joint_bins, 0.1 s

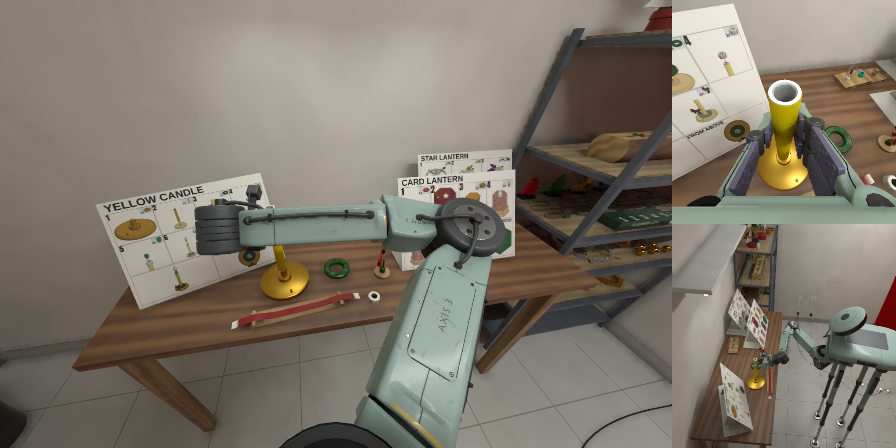R joints 39 105 -74 133 58 -98 -86, 708 160 998, 81 -4 -58, -4 -100 1, 23. Torso joints 598. Base. Camera 243 -1 1344, 81 0 -59, 0 -100 0

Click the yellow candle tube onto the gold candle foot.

128 128 128 128 128 128 128 0 128 128 128 128
